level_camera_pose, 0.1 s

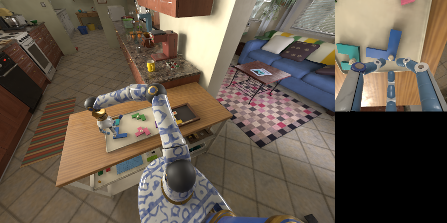R -368 639 402, 0 100 0, -16 0 -99, 29, tips 0 -23 146, 19 11 147, -19 11 146. Base. Camera 713, 0 74 68, 100 0 0
R408660351500600500484500401029t500500500i500500500m500500500 B500500500

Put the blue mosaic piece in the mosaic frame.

hold
